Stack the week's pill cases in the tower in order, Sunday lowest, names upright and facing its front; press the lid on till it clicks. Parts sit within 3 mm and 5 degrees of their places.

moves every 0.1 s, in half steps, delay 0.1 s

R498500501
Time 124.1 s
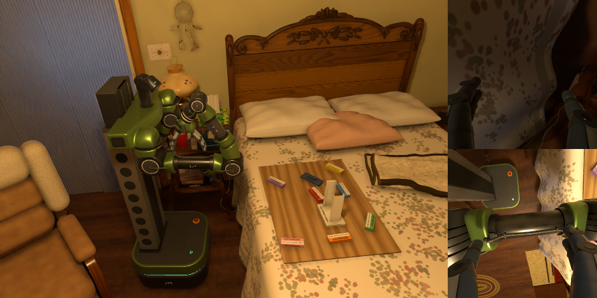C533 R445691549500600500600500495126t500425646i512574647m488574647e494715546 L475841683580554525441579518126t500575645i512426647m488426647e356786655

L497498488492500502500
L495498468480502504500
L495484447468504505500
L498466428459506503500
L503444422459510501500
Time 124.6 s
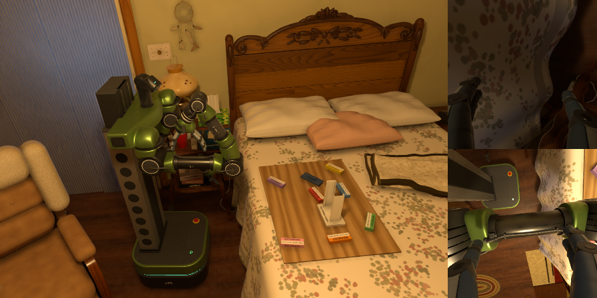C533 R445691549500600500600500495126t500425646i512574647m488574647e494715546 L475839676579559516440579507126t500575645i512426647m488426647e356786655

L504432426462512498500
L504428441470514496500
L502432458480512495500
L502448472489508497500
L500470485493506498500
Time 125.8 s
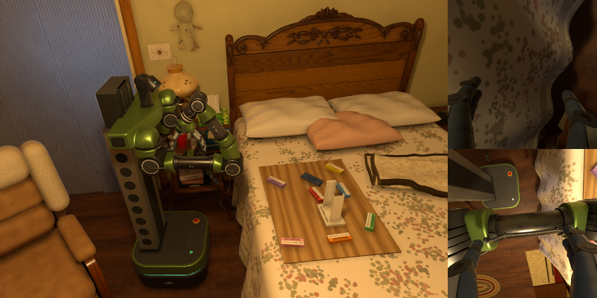C533 R445691549500600500600500495126t500425646i512574647m488574647e494715546 L475825663581559497441581495126t500575645i512426647m488426647e356786655

R498486501e500488500 L500486500e500488500
R498476501e500478500 L500476500e500476500
R498466499e500466500 L498466501e500462500
R496456499e499458498 L498456501e500454500
R498446499e500448500 L498446501e500448500
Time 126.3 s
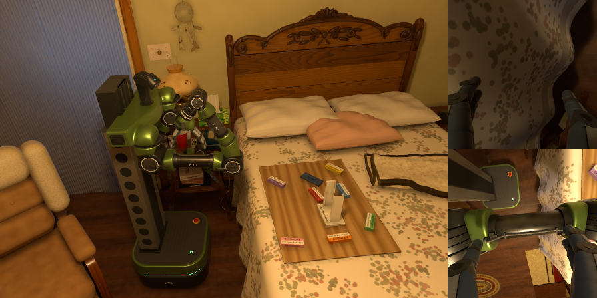C533 R445686549500600500600500495126t500425646i512574647m488574647e494710546 L476820663581559497441581495126t500575645i512426647m488426647e356782655

R498436501e500438500 L500436500e500446500
R498432501e500432500 L500432500e502444501
R498432501e500434500 L500432500e502444501
R496434501e500436500 L498434501e500444500
R498442501e500442500 L498442501e500444500
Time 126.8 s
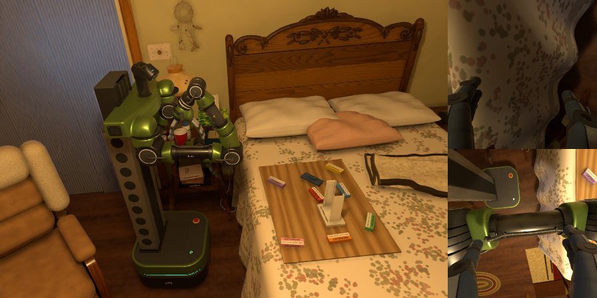C533 R445674549500600500600500495126t500425646i512574647m488574647e494700546 L476808663581559497441581495126t500575645i512426647m488426647e356772655

R498444501e500446500 L498444501e500444500
R498444501e500446500 L498444501e500444500
R498442501e500444500 L498442501e500444500
R496444501e500444500 L498444501e500444500
R496442501e500444500 L500442500e500444500
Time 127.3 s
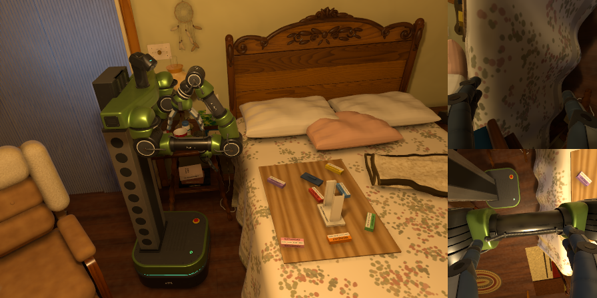C533 R445661549500600500600500495126t500425646i512574647m488574647e494685546 L475795663581559497441581495126t500575645i512426647m488426647e356759655

R496444501e500446500 L500444500e500444500
R498442499e500444500 L500442500e501444502
R498446499e500446500 L498444501e500444500
R498444499e500444500 L498442501e500444500
R498444501e500446500 L498444501e500444500
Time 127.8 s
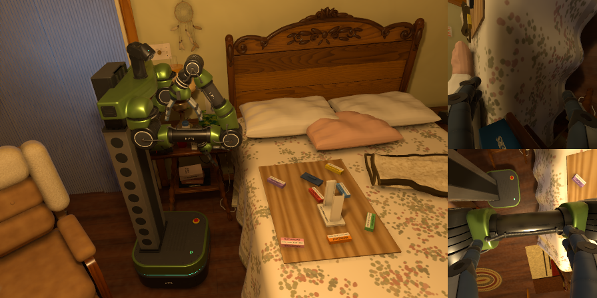C533 R445650549500600500600500495126t500425646i512574647m488574647e494674546 L476784663581559497441581495126t500575645i512426647m488426647e356747655

R498442501e500444500 L498444501e500444500
R498442501e500444500 L498442501e500444500
R498442501e500444500 L498442501e501444502
R498442501e500444500 L498442501e501444502
R496444501e500446500 L498444499e501444502
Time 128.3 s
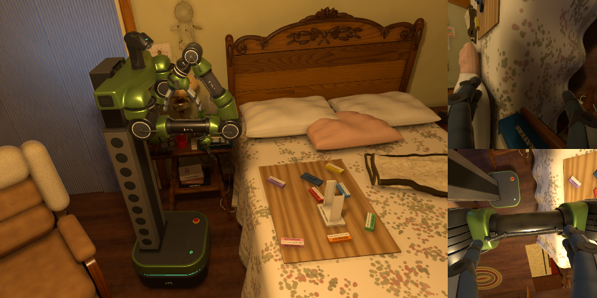C533 R445638549500600500600500495126t500425646i512574647m488574647e494662546 L476772663581559497441581495126t500575645i512426647m488426647e356736655

R496446501e500448500 L499446498e501444502
R496444501e500444500 L500442500e500444500
R498444501e500446500 L498444501e500444500
R498444501e500446500 L498444501e500444500
R498444499e500446500 L498444501e500444500
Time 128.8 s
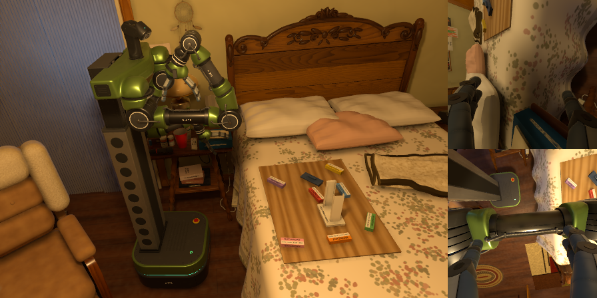C533 R445627549500600500600500495126t500425646i512574647m488574647e494651547 L476761663581559497441581495126t500575645i512426647m488426647e356724655

R498446499e500446500 L498444501e500444500
R496450499e500452500 L498450501e500444500
R496458501e498460501 L498458501e498446501
R496468501 L498468501e500458500
R498478501 L498478501e500474500
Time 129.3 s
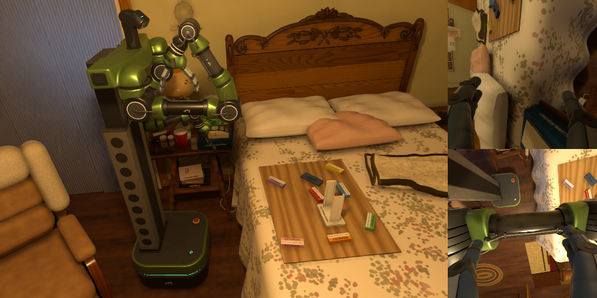C533 R445618549500600500600500495126t500425646i512574647m488574647e494641546 L476751663581559497441581495126t500575645i512426647m488426647e356713655

hold
hold
hold
hold
B501499498
B504493492
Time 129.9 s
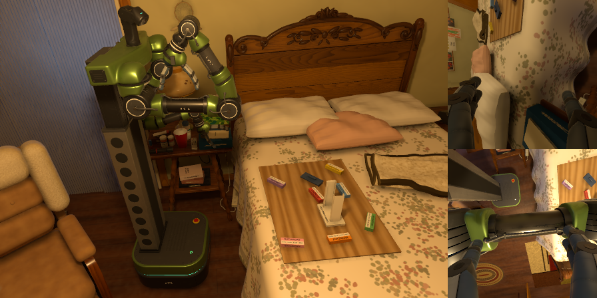C533 R445616549500600500600500495126t500425646i512574647m488574647e494640546 L476750663581559497441581495126t500575645i512426647m488426647e356711655

B509483483
B514472473
B519462463
B523454455
B525448449
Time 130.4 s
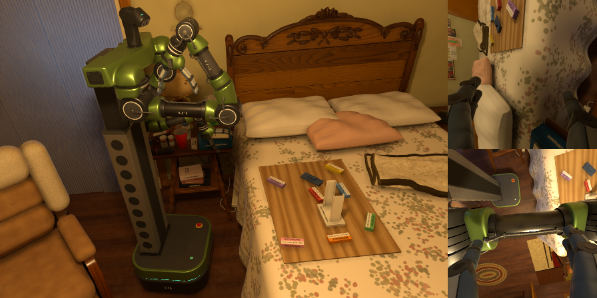C533 R445616530500600500599500486126t500425646i512574647m488574647e493640516 L486750641580559489441581501126t500575645i512426647m488426647e368711641

B527443444
L496498501 B528440441
B528440440
B527441441
B527444443
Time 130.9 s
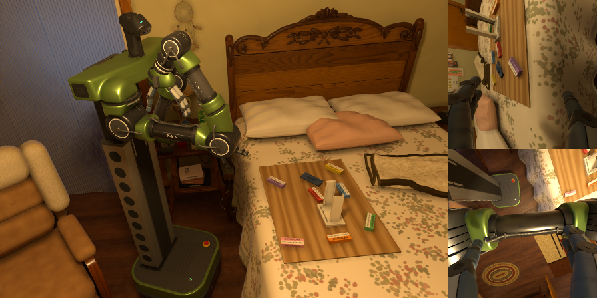C533 R439616485500600500594500465126t500425646i512574647m488574647e483640463 L503750585576559473442581514126t500575645i512426647m488426647e387711610

B525449448
B522455455
B518463464
B514473473
B509483482
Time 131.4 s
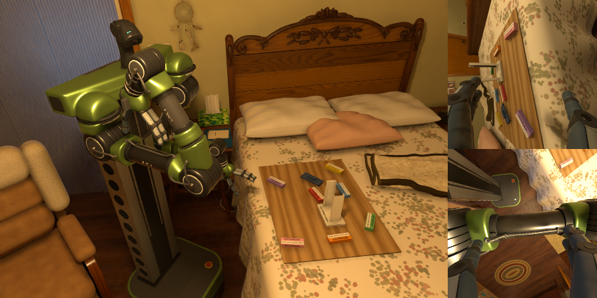C533 R427617451500600501587500450126t500425646i512574647m488574647e469640426 L507750539570559461445580523126t500575645i512426647m488426647e397711586

B504493491
B505496493
B513492487
B523485476
B532478466
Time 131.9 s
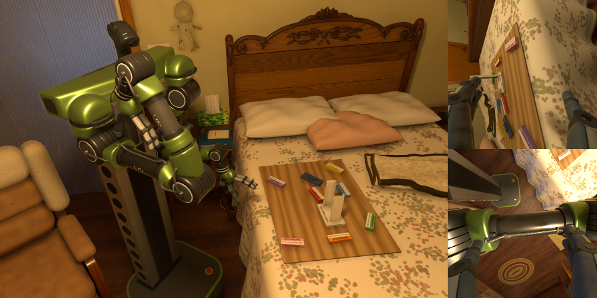C533 R424616447500600499584499446126t500425646i512574647m488574647e466640415 L509750529568558456447581525126t500575645i512426647m488426647e403712579

B540472457
B547467450
B551464444
B553462441
B553461440
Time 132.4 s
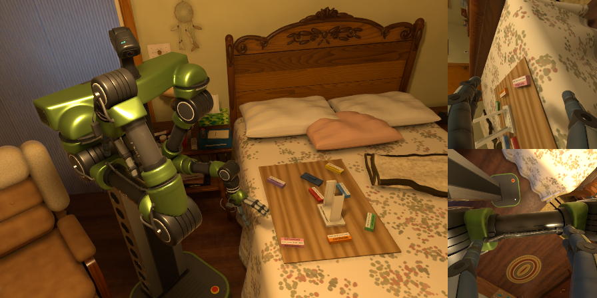C533 R420616414500600500573500432126t500425646i512574647m488574647e453640376 L518750481559559445452581535126t500575645i512426647m488426647e423712549

B553461441
B551463443
B547466447
B542470453
B536475461
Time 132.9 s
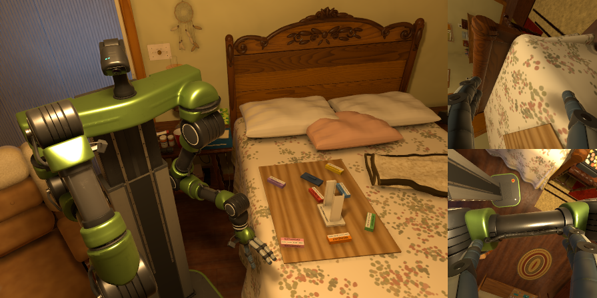C533 R406616380500600500557500418126t500425646i512574647m488574647e432640337 L516750425547559434460580544126t500575645i512426647m488426647e437711513

B527481470
B518488480
B508495491
hold
hold
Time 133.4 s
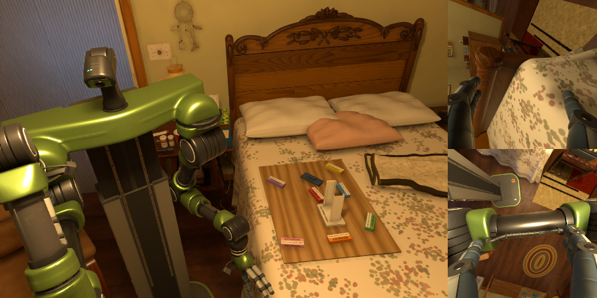C533 R399616368500600500550500413126t500425646i512574647m488574647e424640326 L512750404541559431464580547126t500575645i512426647m488426647e440711501

hold
hold
hold
hold
hold
